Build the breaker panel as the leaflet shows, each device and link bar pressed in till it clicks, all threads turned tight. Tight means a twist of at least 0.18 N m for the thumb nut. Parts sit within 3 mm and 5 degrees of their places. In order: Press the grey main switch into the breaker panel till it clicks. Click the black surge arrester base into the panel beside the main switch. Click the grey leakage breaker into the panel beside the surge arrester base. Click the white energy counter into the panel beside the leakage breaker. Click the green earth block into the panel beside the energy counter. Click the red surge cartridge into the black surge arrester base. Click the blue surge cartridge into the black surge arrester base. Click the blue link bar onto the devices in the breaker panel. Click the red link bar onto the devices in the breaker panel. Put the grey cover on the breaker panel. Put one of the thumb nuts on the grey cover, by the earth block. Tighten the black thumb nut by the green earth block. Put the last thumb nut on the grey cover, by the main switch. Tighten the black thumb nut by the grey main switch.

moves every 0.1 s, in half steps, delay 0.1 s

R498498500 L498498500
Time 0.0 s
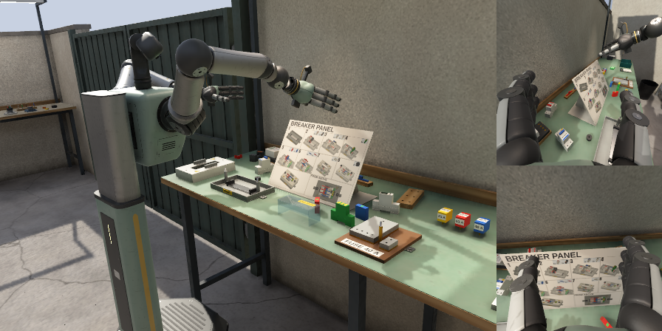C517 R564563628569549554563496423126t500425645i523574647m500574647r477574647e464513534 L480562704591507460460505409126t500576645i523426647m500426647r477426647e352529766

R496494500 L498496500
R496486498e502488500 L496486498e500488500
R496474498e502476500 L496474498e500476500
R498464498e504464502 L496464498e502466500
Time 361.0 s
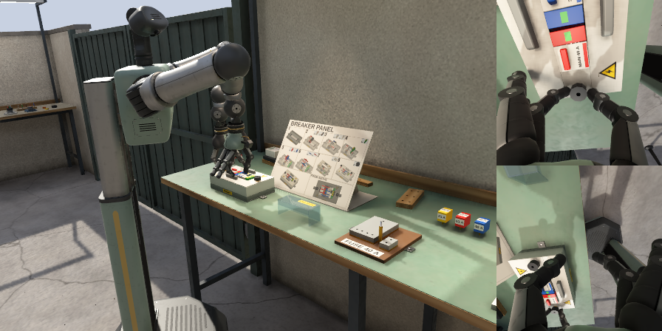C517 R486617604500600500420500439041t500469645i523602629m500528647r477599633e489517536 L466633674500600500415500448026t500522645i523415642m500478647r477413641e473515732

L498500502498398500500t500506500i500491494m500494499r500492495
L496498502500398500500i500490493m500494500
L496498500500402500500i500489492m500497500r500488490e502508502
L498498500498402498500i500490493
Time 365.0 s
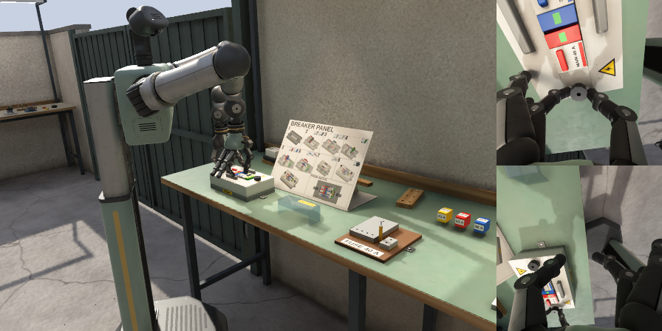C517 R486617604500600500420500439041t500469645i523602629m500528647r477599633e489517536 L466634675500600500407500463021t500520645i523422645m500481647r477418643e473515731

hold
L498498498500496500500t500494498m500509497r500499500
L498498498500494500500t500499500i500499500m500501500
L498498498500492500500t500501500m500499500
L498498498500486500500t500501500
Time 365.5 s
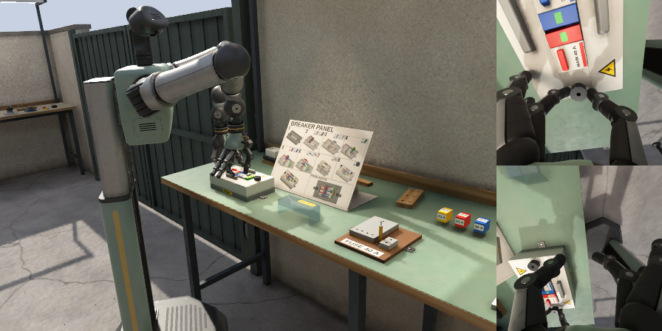C517 R486617604500600500420500439041t500469645i523602629m500528647r477599633e489517536 L466634675500600500408500461023t500520645i523422645m500479647r477419644e473515731

L498500500500450500500t500501500m500500499
L498500500498412500500t500502500m500500499
L498498502498394500500t500505500i500499499m500496500r500499499e497508510
L496498502500390500500t500506500i500488493m500494500r500490494
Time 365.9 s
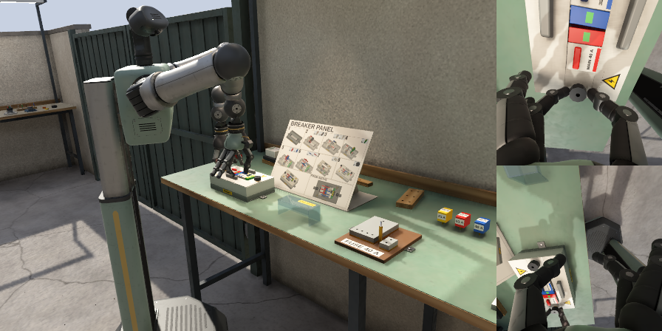C517 R486617604500600500420500439041t500469645i523602629m500528647r477599633e489517536 L466634674500600500435500424027t500522645i523421645m500477647r477419644e473516732

L496498500500388498500i500483491m500495500r500488493
L498500500500390498500i500483490m500498500r500487492e502510504
L498500500498392500500t500502500i500488492r500490493
L498500500498390500500t500498500i500492493m500502500r500490491
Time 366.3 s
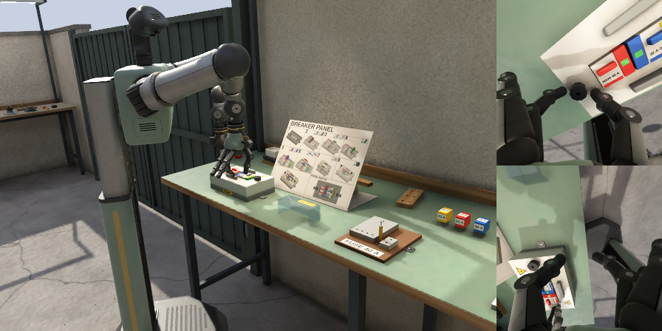C517 R486617604500600500420500439041t500469645i523602629m500528647r477599633e489517536 L466633675500600500512500401037t500527645i523404635m500473647r477407637e473518733

L498498502500390500500t500495500m500505500r500492493e499508508
L498498502500396500500m500505500
L498498500500436500500t500495500m500505500
L498500498500482500500t500495500m500505500
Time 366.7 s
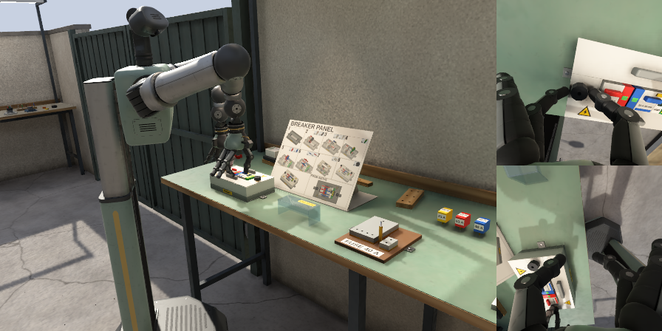C517 R486617604500600500420500439041t500469645i523602629m500528647r477599633e489517536 L466633675500600500577500437029t500524645i523401632m500477647r477401632e473520735

L498500500500502500500t500495500m500505500
L496500500500506498500t500497500m500502500
Lt500493497i500498498m500512496r500498498
L498498500500508500500t500485494i500501501m500523490r500501501
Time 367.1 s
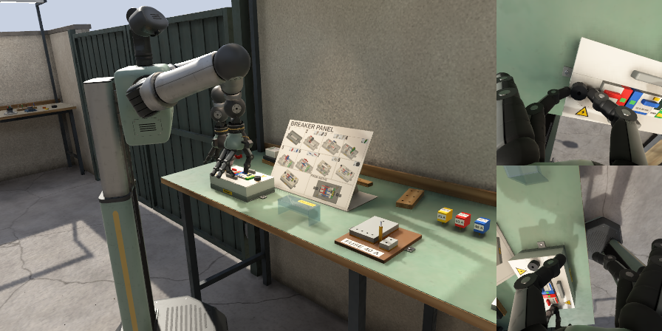C517 R486617604500600500420500439041t500469645i523602629m500528647r477599633e489517536 L466633674500600500578500437024t500521645i523401632m500479647r477400632e473521735

L498498500500544502500t500479490i500504503m500531484r500504504e500492498
L498498500500582500500i500506505m500530485r500506505
L498498500500602500500t500479491i500506505m500530485r500507505
L498498500502604500500i500507505r500506505e499490494
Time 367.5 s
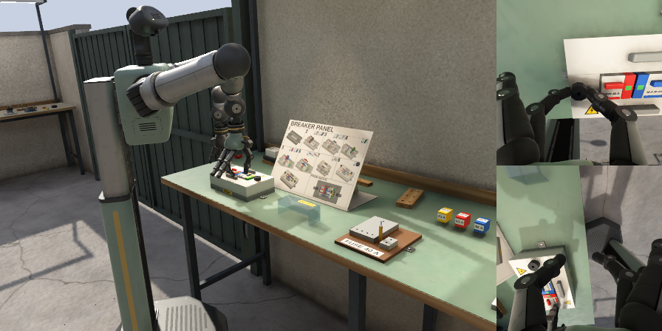C517 R486617604500600500420500439041t500469645i523602629m500528647r477599633e489517536 L466634675500600500546500411020t500519644i523405636m500481646r477405636e473519734

L498498500502604500500i500504503m500531485
L498498500500598500500i500502502r500504503
L498498500500560500500r500502501
L498498500500522498500
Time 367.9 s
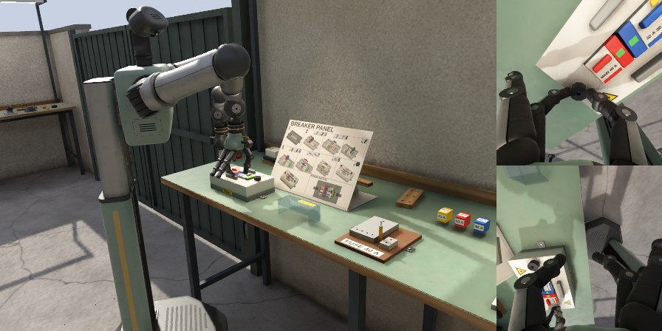C517 R486617604500600500420500439041t500469645i523602629m500528647r477599633e489517536 L466634675500600500476500403020t500519644i523411640m500481646r477412640e473518733

Li500501501
Li500503502
hold
Li500501500
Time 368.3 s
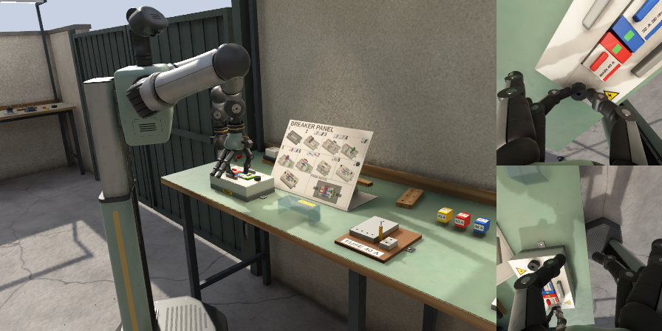C517 R486617604500600500420500439041t500469645i523602629m500528647r477599633e489517536 L466634675500600500473500404020t500519644i523412641m500481646r477415643e473518733

hold
Li500500499
L498498498500506500500i500503502
L498498498500530500500i500506503e500492496
L500498500500552500500
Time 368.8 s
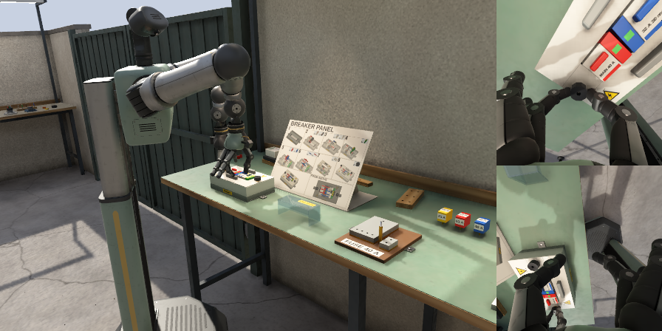C517 R486617604500600500420500439041t500469645i523602629m500528647r477599633e489517536 L466634675500600500472500404020t500519644i523414641m500481646r477415643e473518733

L500498498500540500500i500503501
Li500503501
hold
hold
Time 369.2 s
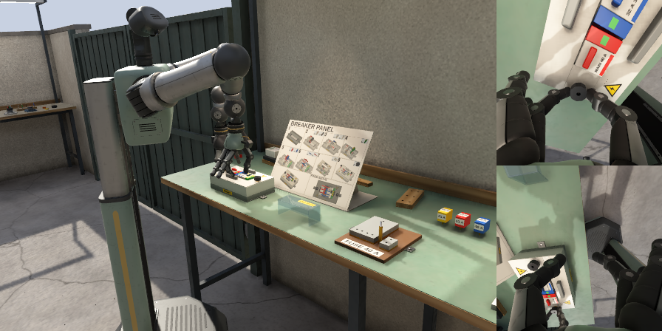C517 R486617604500600500420500439041t500469645i523602629m500528647r477599633e489517536 L466634675500600500450500414020t500519644i523420644m500481646r477415643e473517732

hold
L498498500500504500500t500490496m500517494r500498499
Lt500501500i500499500m500501500r500499500
Lm500499500
L496498500
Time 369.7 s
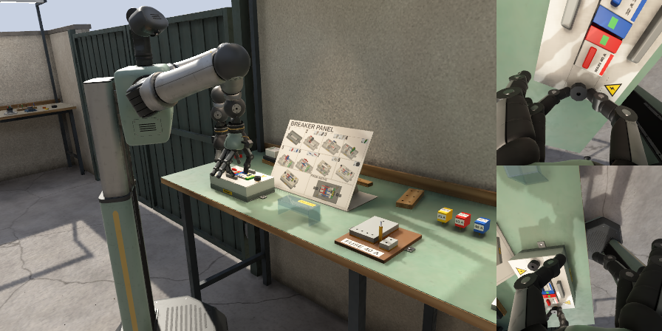C517 R486617604500600500420500439041t500469645i523602629m500528647r477599633e489517536 L466634675500600500449500414022t500520644i523421644m500480646r477415643e473517732

L496498500500500500500t500500499i500501500r500501500
Lt500501500i500499499m500500499r500499500
Lt500506500i500495497m500496500r500497498
Lt500510501i500487492m500492500r500489493
Lt500509500i500486492m500492500r500489492
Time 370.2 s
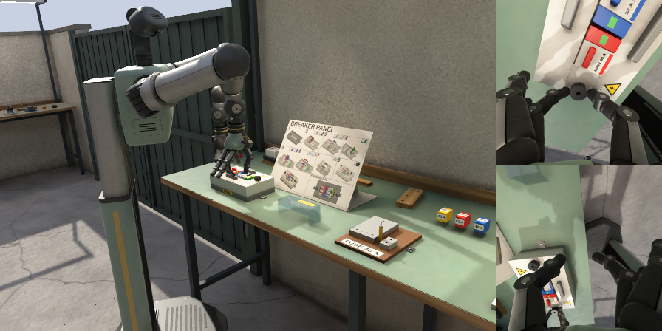C517 R486617604500600500420500439041t500469645i523602629m500528647r477599633e489517536 L466634675500600500449500414027t500522644i523419644m500478646r477415642e473517732

L498498500t500506500i500487492m500496500r500487490
L498494500t500502500i500490493r500491493
L498476500i500492493r500492493
L498454500i500494495r500493494
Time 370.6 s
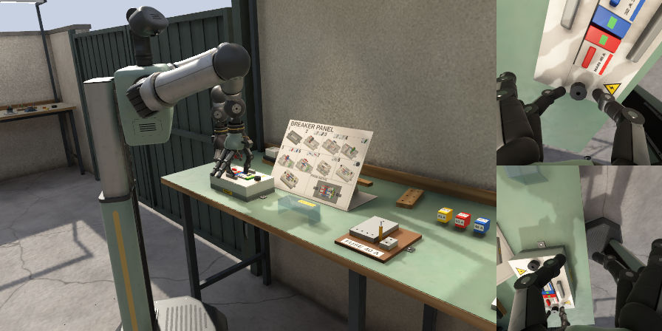C517 R486617604500600500420500439041t500469645i523602629m500528647r477599633e489517536 L466633675500600500449500414042t500530645i523404635m500471646r477404635e473516733

L496434500r500497497
L496418500i500497498e461434517
L496416500e457436518
L496424500e458448520
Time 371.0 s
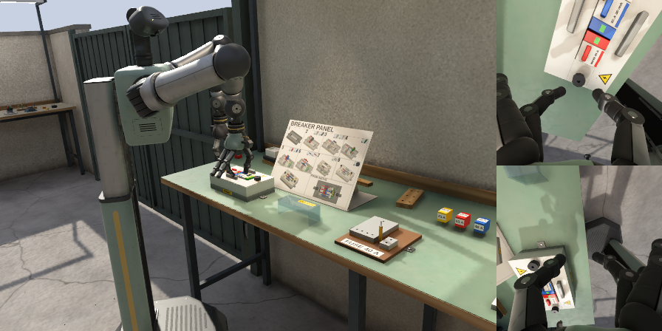C517 R486617604500600500420500439041t500469645i523602629m500528647r477599633e489517536 L466622675500600500449500414041t500530645i523398630m500471646r477398630e467506735

L498444502e467466515
L500462502500500500500e477478510
L498482500e490490505
hold
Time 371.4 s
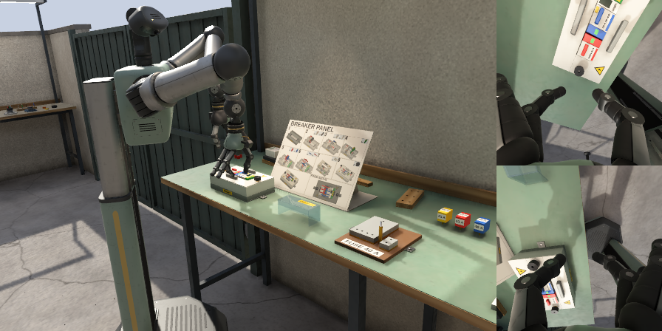C517 R486617604500600500420500439041t500469645i523602629m500528647r477599633e489517536 L466608675500600500449500414041t500530645i523397629m500471646r477398629e459497738

hold
hold
hold
hold
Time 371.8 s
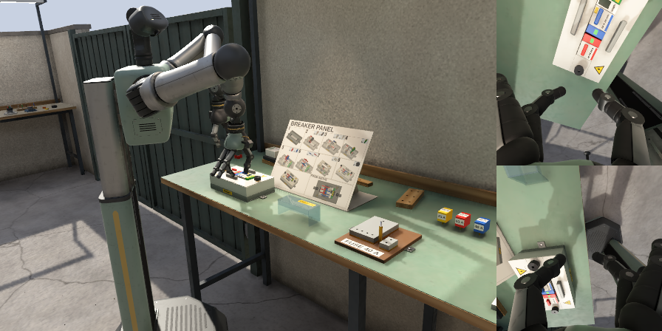C517 R486617604500600500420500440041t500469645i523602629m500528647r477599633e489517536 L465607675500600500448500414041t500530645i523397629m500471646r477398629e459496738

hold
hold
hold
hold
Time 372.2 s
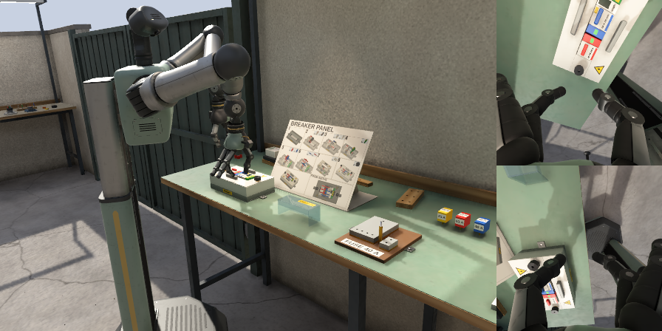C517 R486617604500600500420500439041t500469645i523602629m500528647r477599633e489517536 L465607675500600500449500414041t500530645i523397629m500471646r477398629e459496738

hold
hold
hold
hold
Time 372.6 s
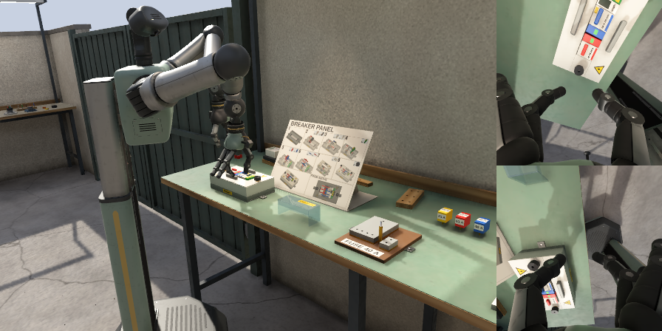C517 R486617604500600500420500439041t500469645i523602629m500528647r477599633e489517536 L465607675500600500449500414041t500530645i523397629m500471646r477398629e459496738

done
